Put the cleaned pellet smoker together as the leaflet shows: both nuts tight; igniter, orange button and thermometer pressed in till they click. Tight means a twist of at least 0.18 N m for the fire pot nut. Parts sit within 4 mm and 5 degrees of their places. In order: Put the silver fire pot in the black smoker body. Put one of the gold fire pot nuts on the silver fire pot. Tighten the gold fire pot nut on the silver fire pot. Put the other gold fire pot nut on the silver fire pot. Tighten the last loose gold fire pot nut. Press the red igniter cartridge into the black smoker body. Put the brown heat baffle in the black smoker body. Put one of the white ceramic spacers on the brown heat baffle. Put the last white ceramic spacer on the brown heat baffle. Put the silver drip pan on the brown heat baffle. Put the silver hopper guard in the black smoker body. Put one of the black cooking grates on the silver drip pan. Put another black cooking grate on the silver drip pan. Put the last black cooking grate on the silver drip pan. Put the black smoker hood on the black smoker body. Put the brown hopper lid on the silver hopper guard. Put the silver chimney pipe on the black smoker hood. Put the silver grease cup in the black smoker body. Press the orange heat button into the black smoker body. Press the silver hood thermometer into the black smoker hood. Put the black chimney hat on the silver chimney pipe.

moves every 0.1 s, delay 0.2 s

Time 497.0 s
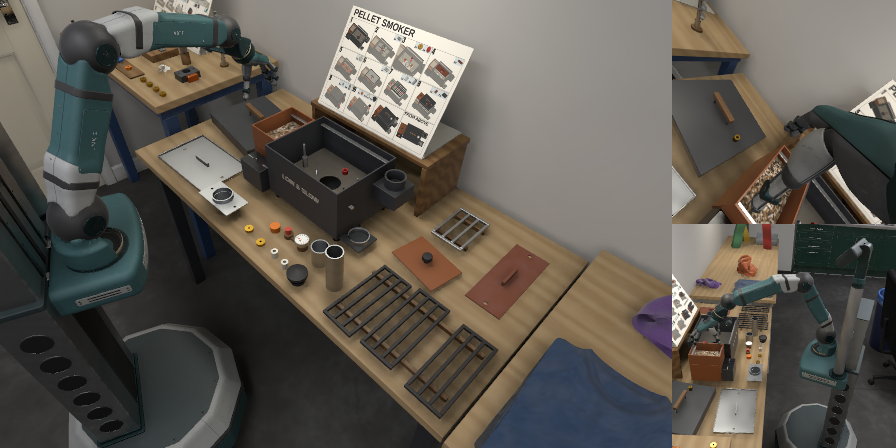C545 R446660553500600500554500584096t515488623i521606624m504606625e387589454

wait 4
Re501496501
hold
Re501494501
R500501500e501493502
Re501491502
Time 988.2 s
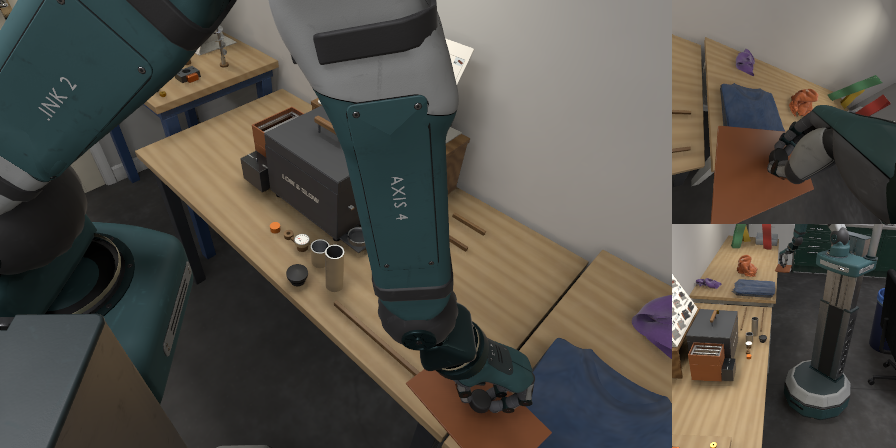C545 R549642306500600500599500489018t515529624i520562626m504563625e493505310

B479502479
R500499502 B490502492
R500499503 B501502495
B513501486
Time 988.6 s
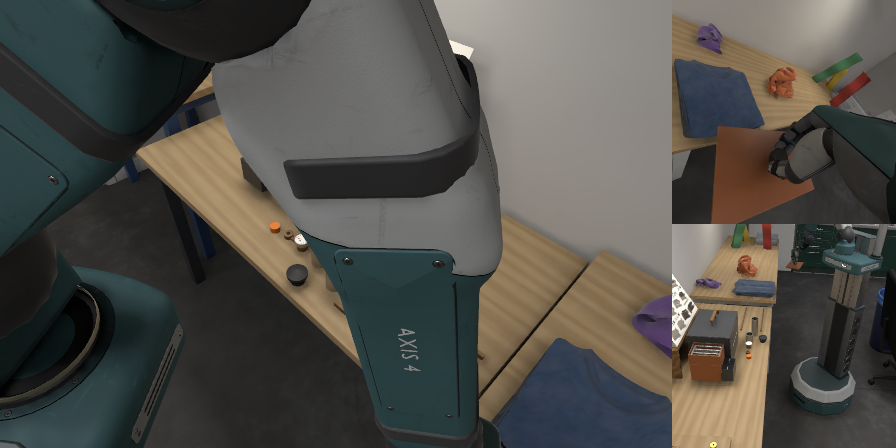C545 R548642279500600500598500478018t515529624i520562626m504563625e492505288

B525501470
R500499501 B536500454
R500499501 B546499441
R500499500 B553498432
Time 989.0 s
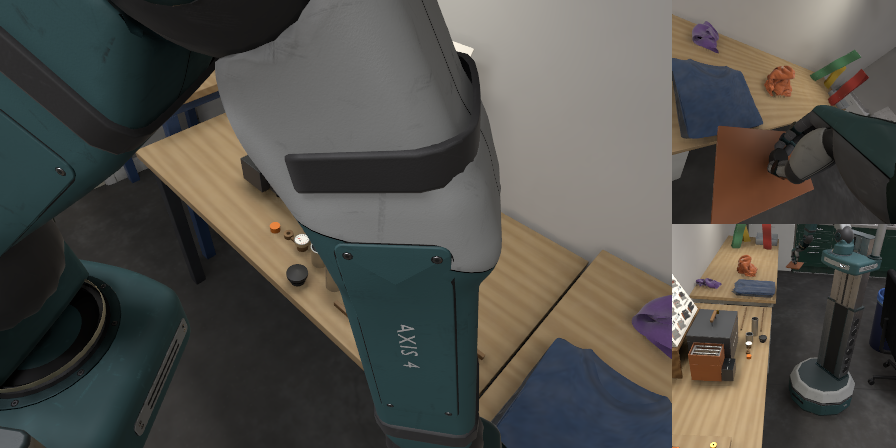C545 R548642280500600500597500475018t515529624i520562626m504563625e493505291

B559497425
B563496420
B565495419
B564495420
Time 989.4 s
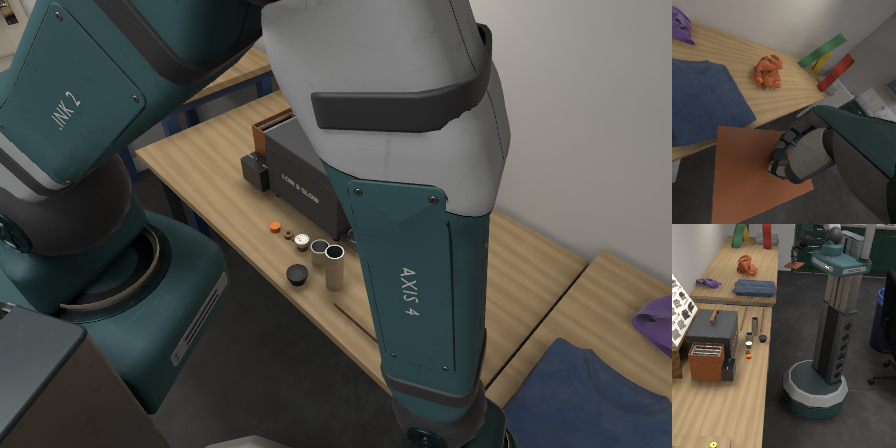C545 R550642281500600500589500455018t515529624i520562626m504563625e499505305

B561495425
B556495432
B549496441
B540497454
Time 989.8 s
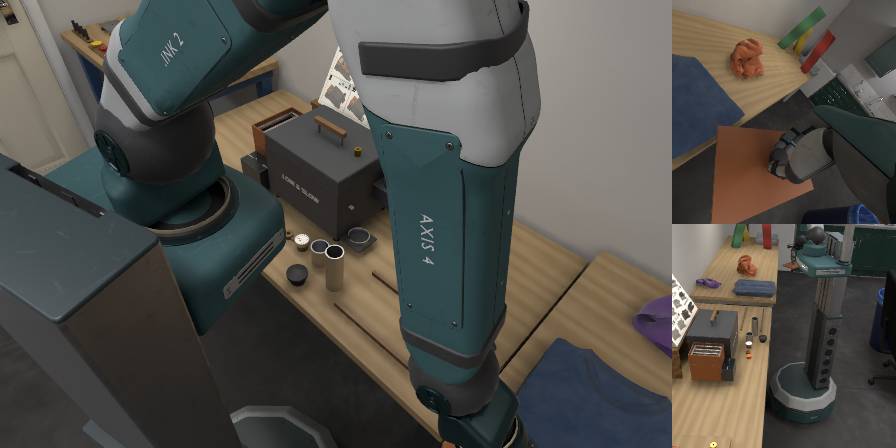C545 R551642281500600500577500436018t515529624i520562626m504563625e507505315

B530498467
R499499499 B518498480
hold
R499499499t502526490i500483493m500492496
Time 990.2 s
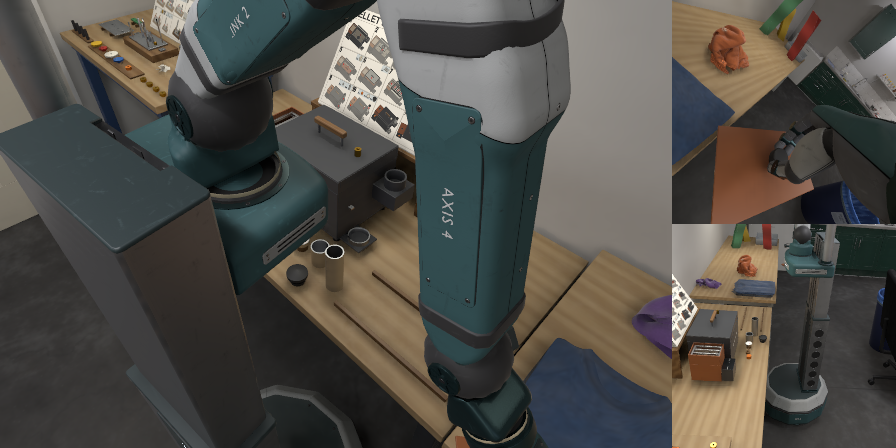C545 R552642281500600500569500427018t515529624i520562626m504563625e511505319

hold
hold
R502499504 B500500500
R505498517500496500500
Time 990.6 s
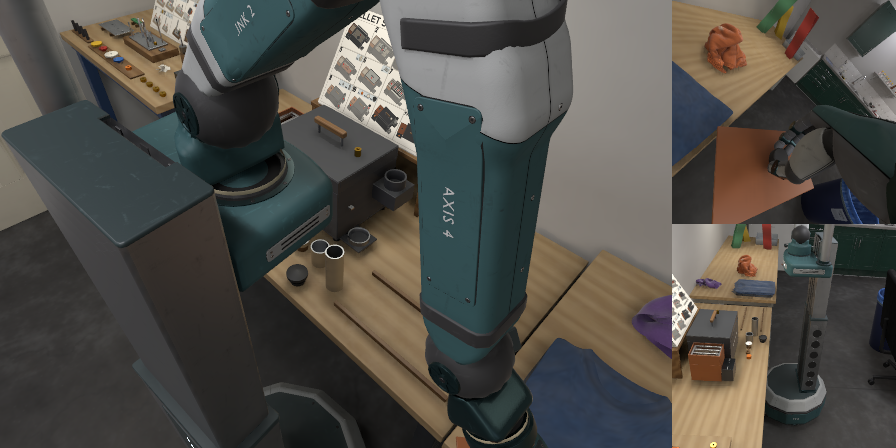C545 R552642281500600500568500426018t514530624i522561626m503563625e512505320

R508498533500492500500
R512497545500489500500
R515497551500488500500
R516497553500487500500
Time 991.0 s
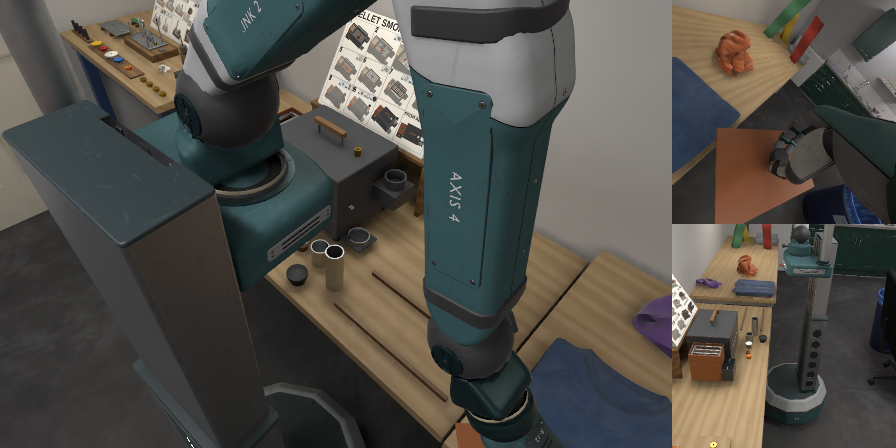C545 R554641288500600500572500431018t514530624i522561625m503564625e513504323

R515497553500486500500
R515498554501486500500
R516497555501486500500
R517497555500485500500
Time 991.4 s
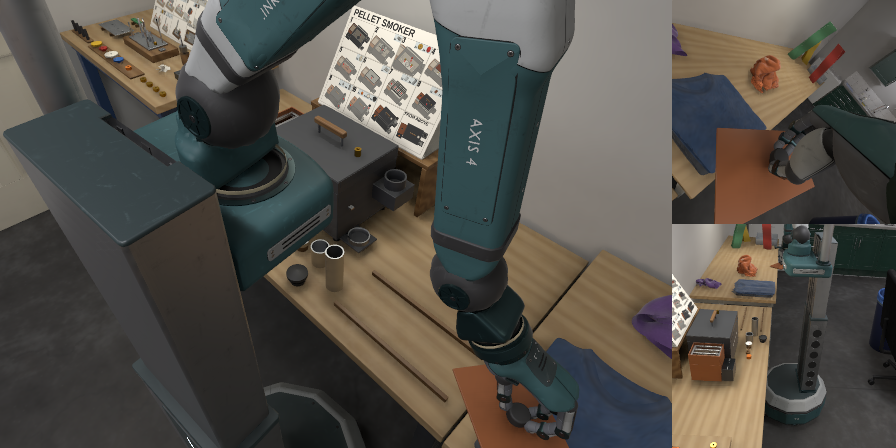C545 R561640313500600499586500448018t514530624i522561625m503564625e520501336

R516497555500485499500t504525491i498484494m501491496
R515497556501485500500
R514497556501485500500
R511497556501485500500
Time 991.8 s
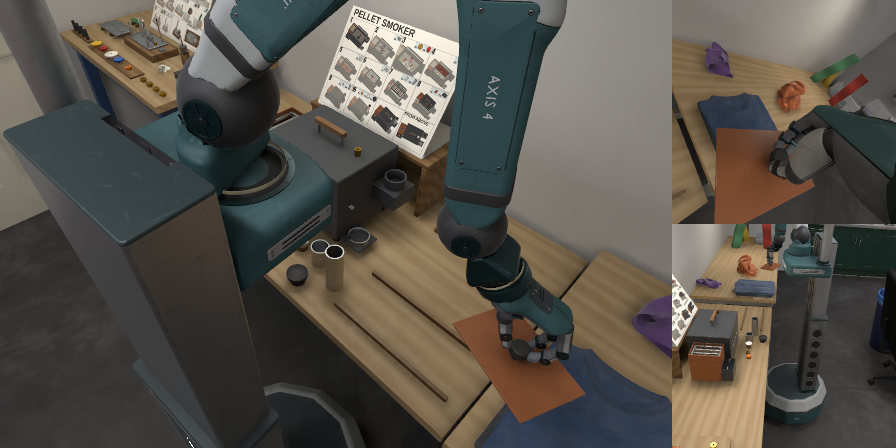C545 R568639335500600499595500469018t514530624i522561625m503564625e524500349

R508497557501485500500
R504497558500484499500
R501497558500484499500
R497497558501485500500
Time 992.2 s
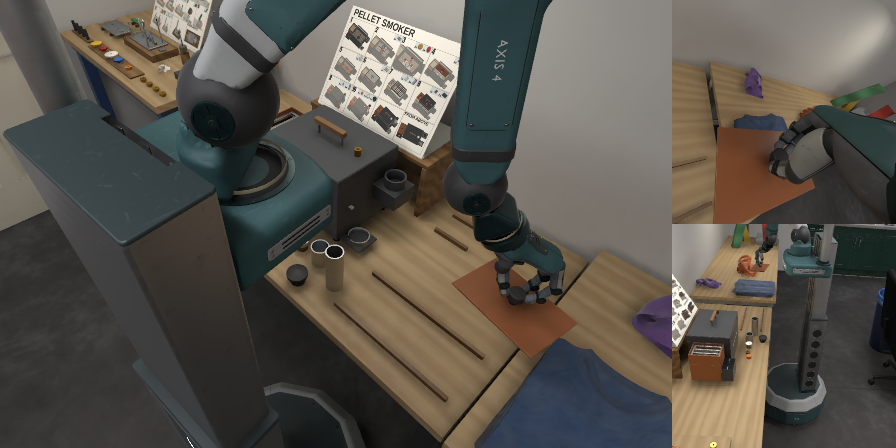C545 R572638355500600499599500488018t514530624i521561626m504564625e525499358

R494496557501485500500
R490497557501485500500
R487497556501485500500
R484497555501485500500
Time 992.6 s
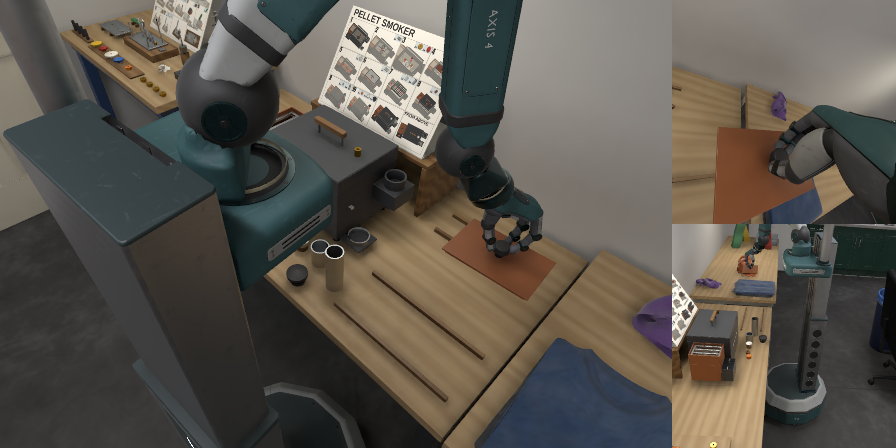C545 R572637379501600499599499511018t514530624i521561626m504564625e524499371

R481497555500484500500t505525491
R479497554500484500500
R477497553501485500500
R474497552501485500500
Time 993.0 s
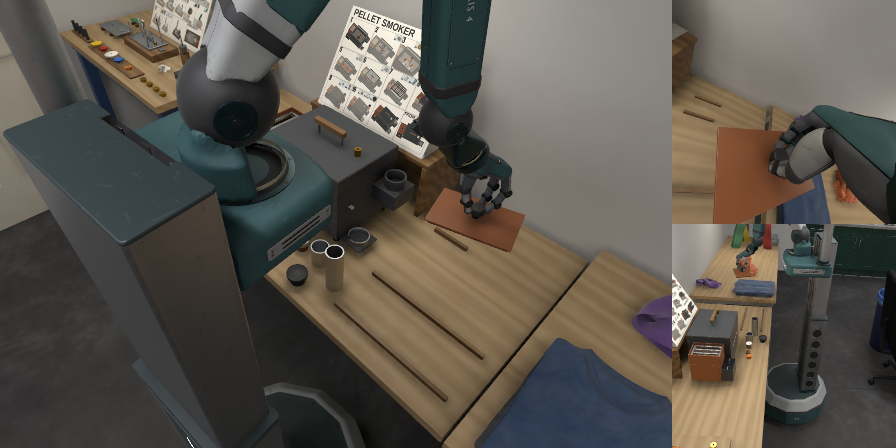C545 R565636405501600499593499537018t514530624i521561626m504563625e519498386

R472497551501485500500
R471497550501485500500
R469497549500485500500
R467497548500485501500
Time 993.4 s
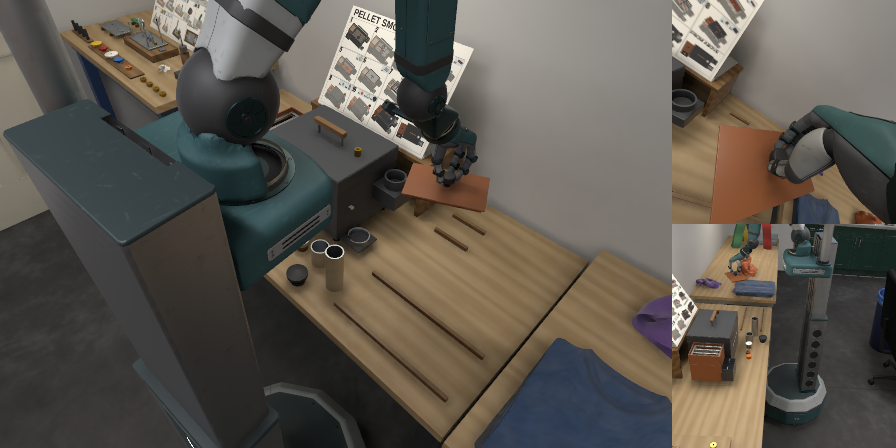C545 R554635426502600500582499557018t515530624i521561626m504563625e513497396

R466497547501485500500
R465497545501486500500
R464497545501486501500
R463497544500486501500
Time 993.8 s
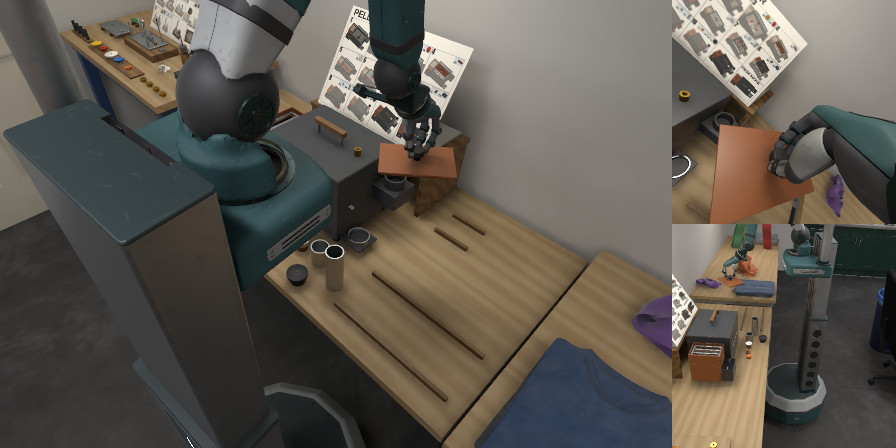C545 R541634446502600500567499574018t515530624i521561626m504563624e505497405

R462498544500486500500
R462498543501487500500
R462499543501487500500
R462500543501488500500
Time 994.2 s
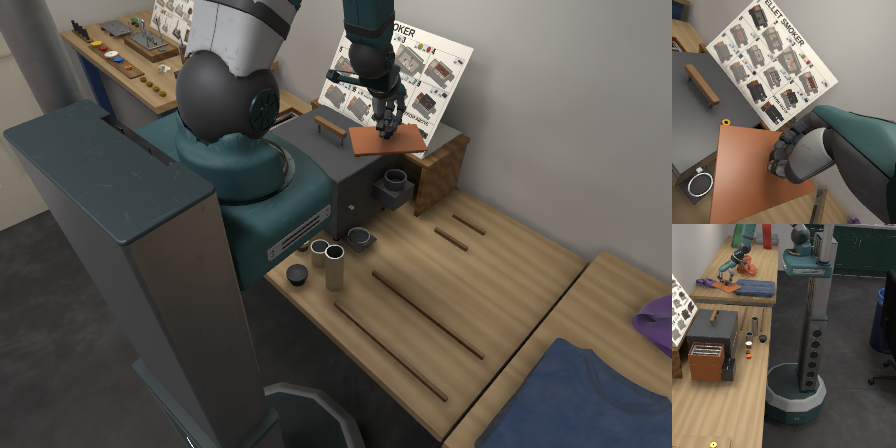C545 R526634464502600500550499586018t515530624i521561626m504563624e497499412

R462500543501488500500
R462501543500489500500
R462502543500490501500
R463503543501490500500t502526490
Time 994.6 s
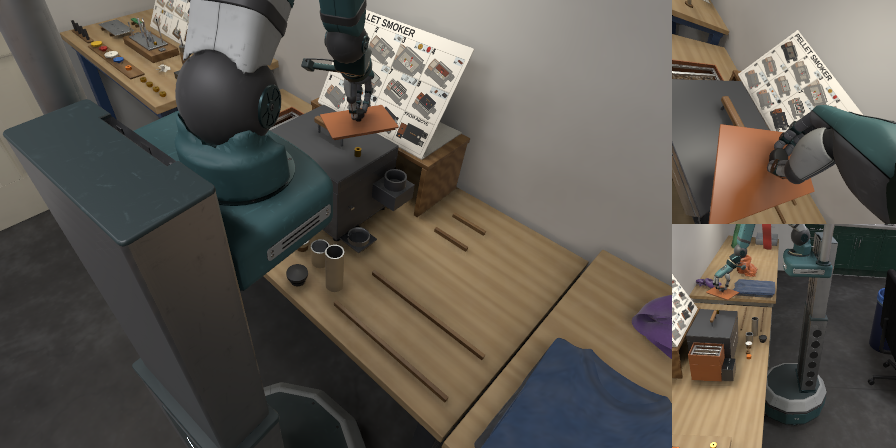C545 R511634482502600501534499594018t515530624i521561626m504563624e490502420

R463504542501490500500
R463506541501491500500
R463508541501492500500
R464509541501492500500
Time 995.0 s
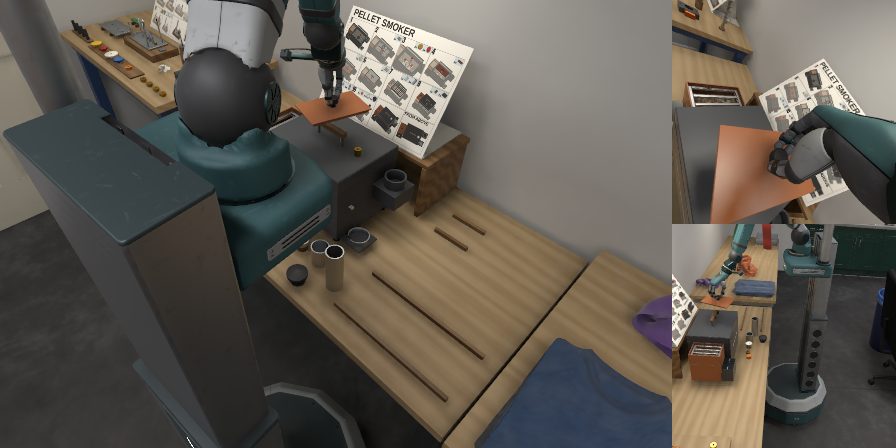C545 R495636501501600501519499598018t515530624i521561626m504563624e483509429

R464511541501493500500
R465513541501493500500
R465515540501493500500
R466518539501494500500
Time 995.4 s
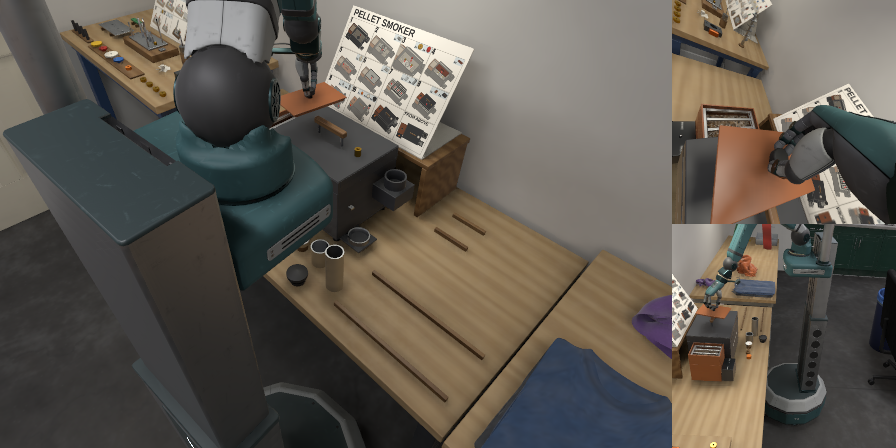C545 R482640517501600502509498600018t515530624i521561626m504563625e478516436

R468521537501495500500
R471523535501495500500
R474524531501496500500
R480520524501497500500
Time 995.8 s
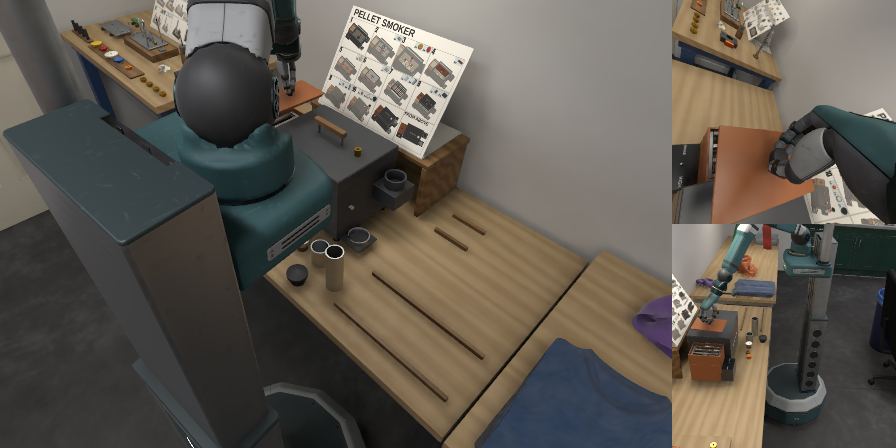C545 R468648534501600502499498600018t515530624i521561626m504563625e471531444

R486515516501498500500
R493507508
hold
R500499500501500500500
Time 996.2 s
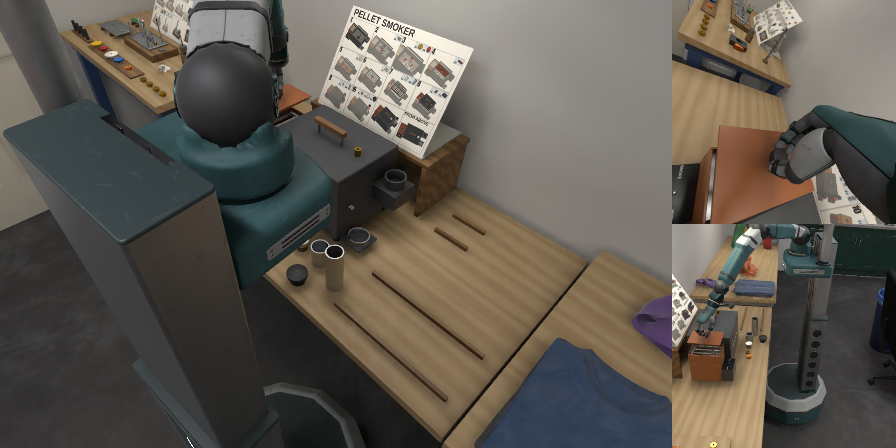C545 R459658545501600502494498600018t515530624i521561626m504563625e467547449

hold
hold
hold
hold
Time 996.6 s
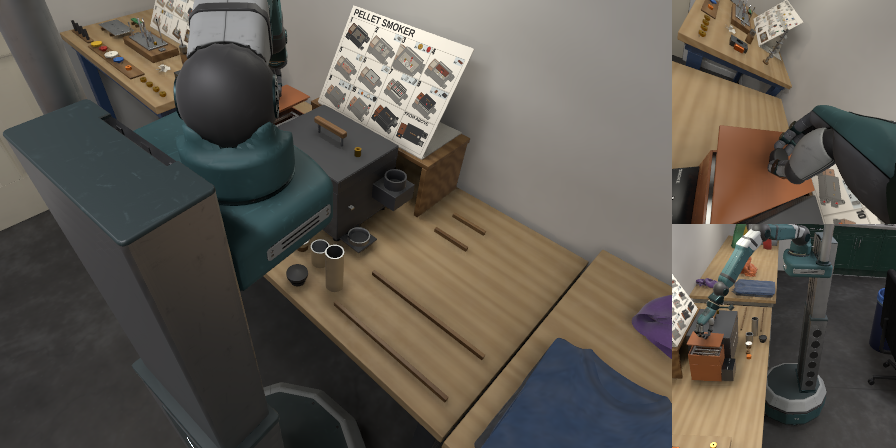C545 R458658545501600503494497600018t515530624i521561626m504563625e466548449

R504508499501499499500
R507517499501498498500
R506520499
R505518500501499499500
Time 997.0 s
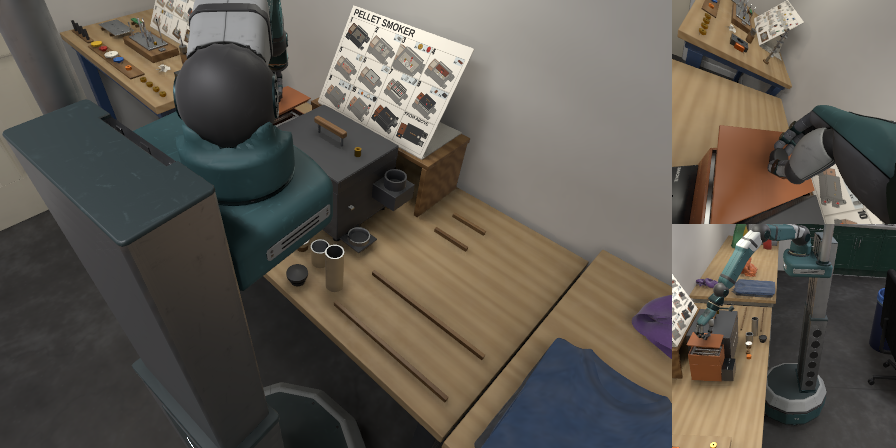C545 R460662545503600503492497600018t515530624i521561626m504563625e467551450

R503517499
R502515499500500500500
R502508500
R501502500
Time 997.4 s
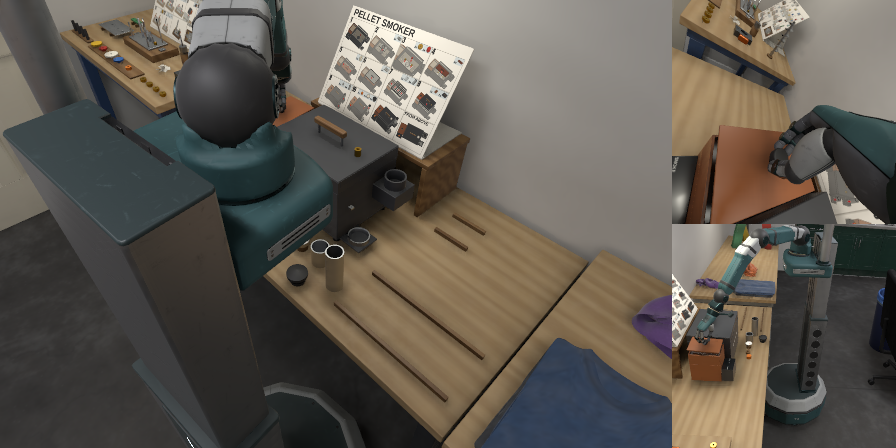C545 R461670545504600504492497600018t515530624i521561626m504563625e467558450

hold
R500499499
hold
hold
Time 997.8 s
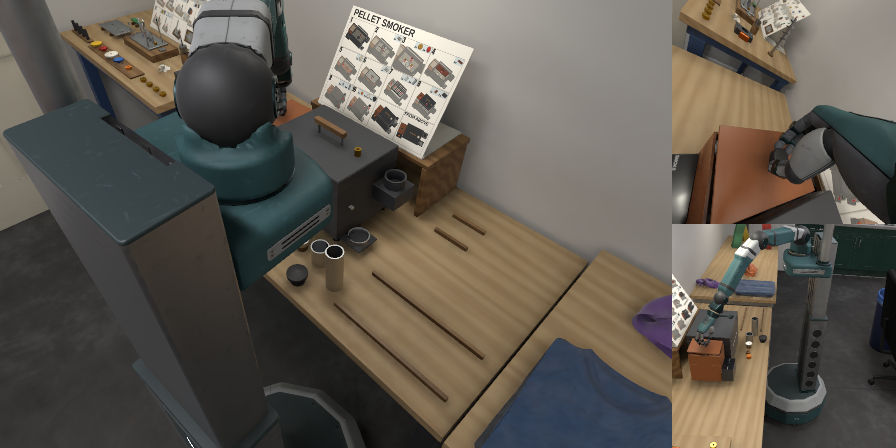C545 R461671545504600504492497600018t515530624i521561626m504563625e468559450

hold
R501500499
R501502498
R501504498
R501504499
R501504500
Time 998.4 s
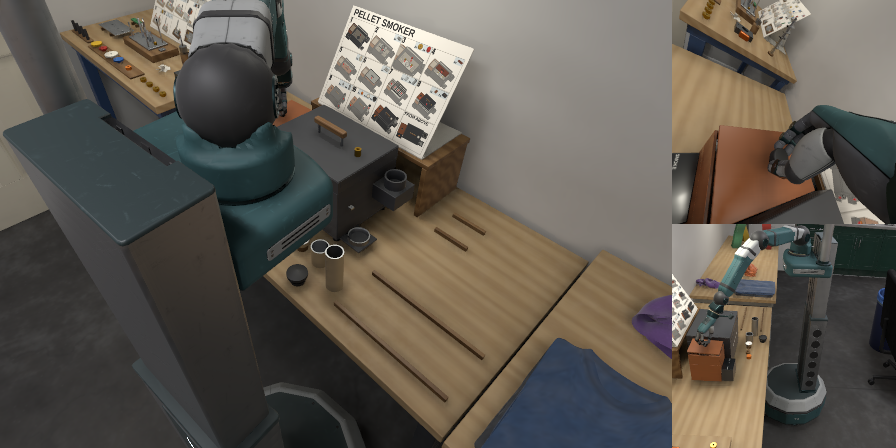C545 R462672545504600504492497600018t515530624i521561626m504563625e468559450

R500503499
R500503499
R500503499
R501504500
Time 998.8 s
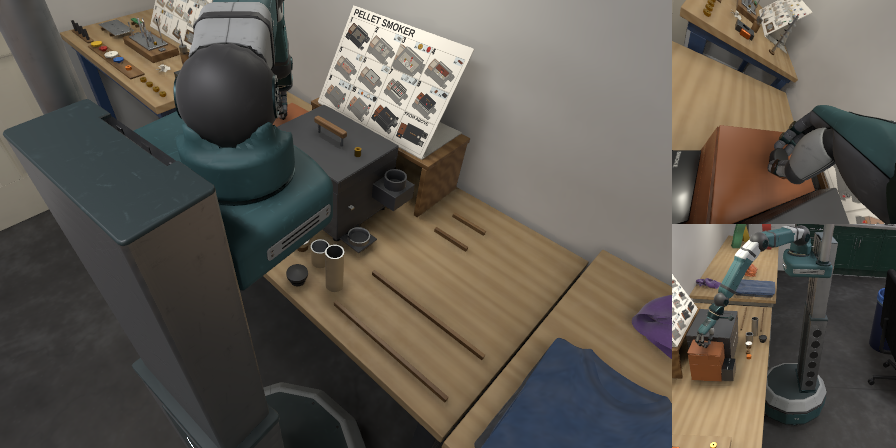C545 R462674544504600504492497600018t515530624i521561626m504563625e468561451

R501504500
R501504500500500500500
hold
hold
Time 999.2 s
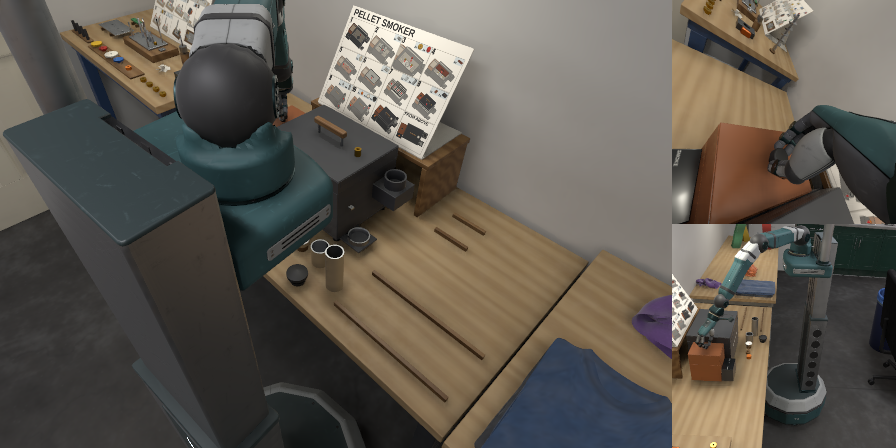C545 R462676544504600504492496600018t515530624i521561626m504563624e468563451

hold
hold
hold
R500499500
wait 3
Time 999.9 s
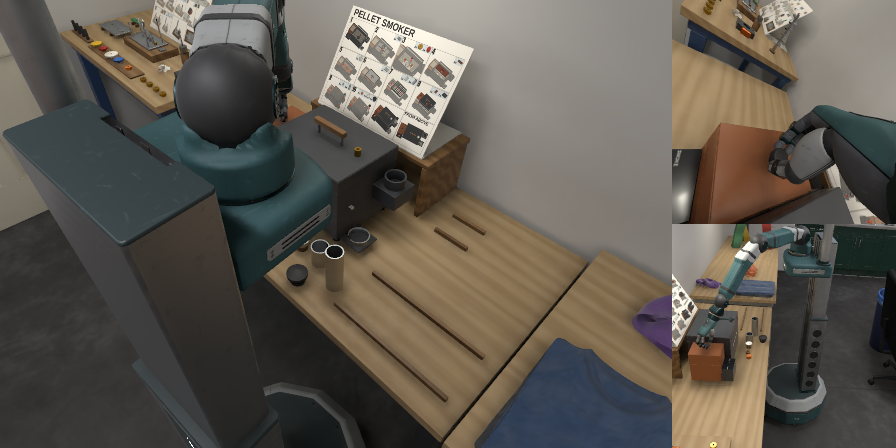C545 R462676544504600504492497600018t515530624i521561626m504563625e468563451

R501501500t501518494i499488496m501494497
Rt500505499i500497499m500498499
R501502500t500499500i500501500m500501500
Rt500497500i500504500m500503500
Rt500496500i500507500m500506500
Rt500483499i500520499m500518500
Rt501480499i500523499m500520500
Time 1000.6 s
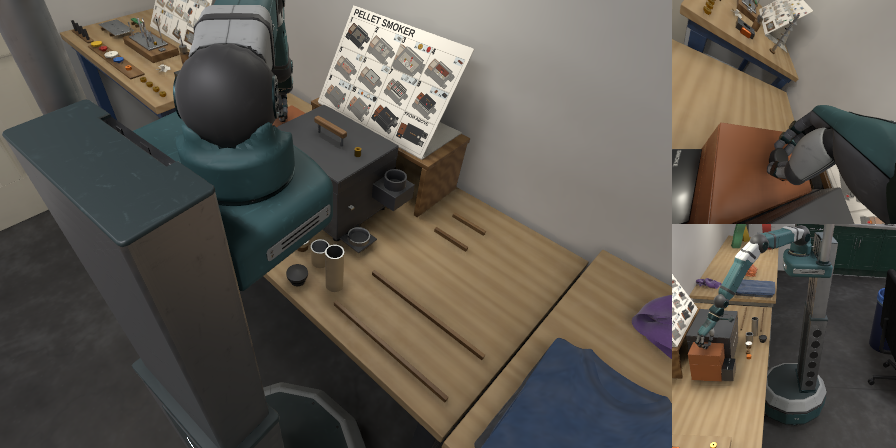C545 R462676544504600504492497600022t515527624i521563626m504565625e468563451

Rt501485500i500516500m500515501
Ri500506500
hold
hold
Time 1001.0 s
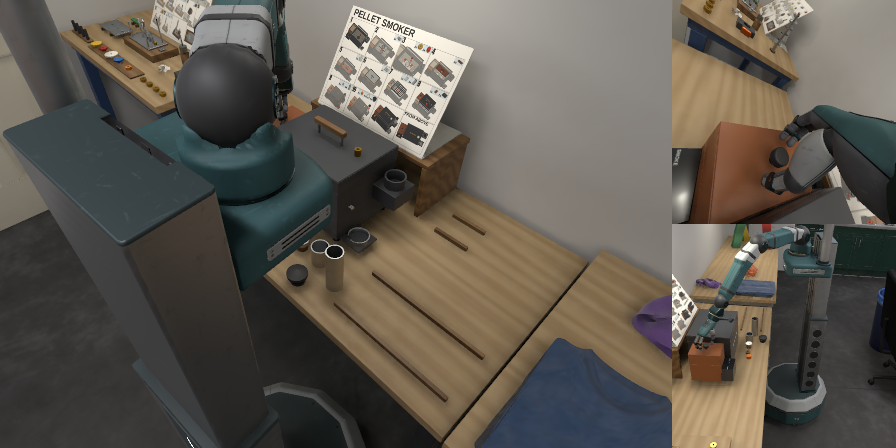C545 R462676544504600504492497600062t515509624i521586625m504585625e468563451

Rm501500500
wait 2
R501496499
R502481495
R503469488500501500500
R507470473499502501500
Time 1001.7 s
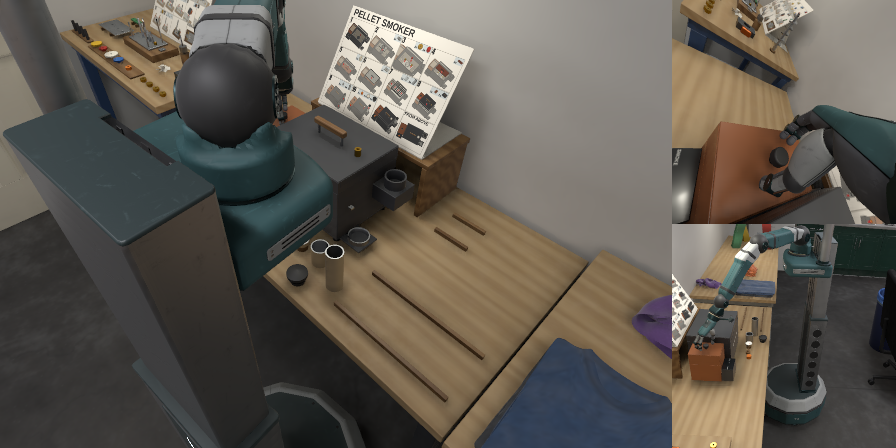C545 R462676544504600504492497600063t515508624i521586625m504586626e468563451

R511479458499502501500
R513488451499503500500
R514494449499503500500
R515497448498503500500
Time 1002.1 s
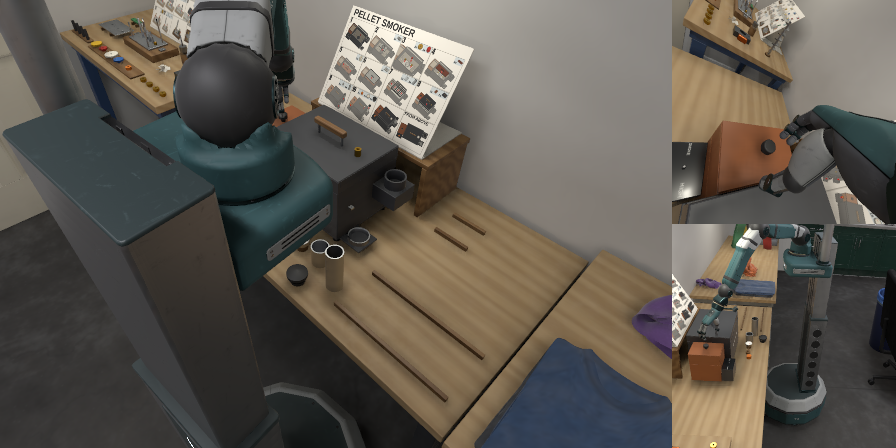C545 R465664533503600504494496600063t515508624i521586625m504586626e469543448

R515498447498504501500
R515499447499504501500
R515500447499504500500
R515500448498504500500
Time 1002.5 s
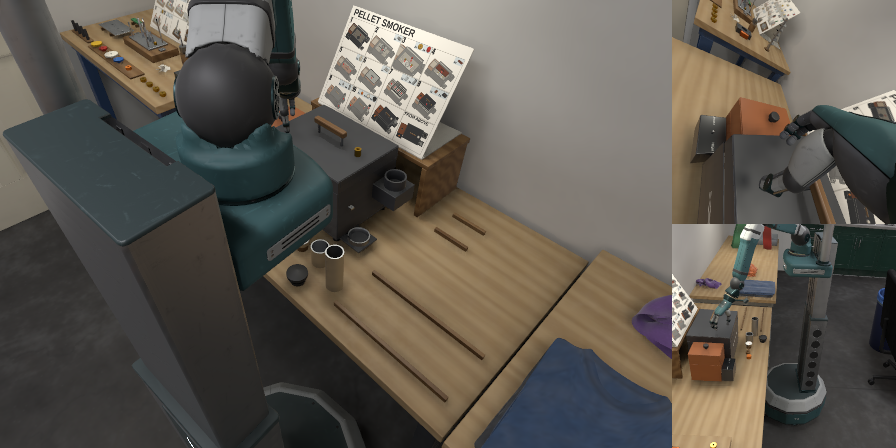C545 R471662508502600503500497600063t515508624i521586625m504586626e473528442

R516501448498504500500
R516502448499505500500
R516503448499506501500
R518506449499507501500
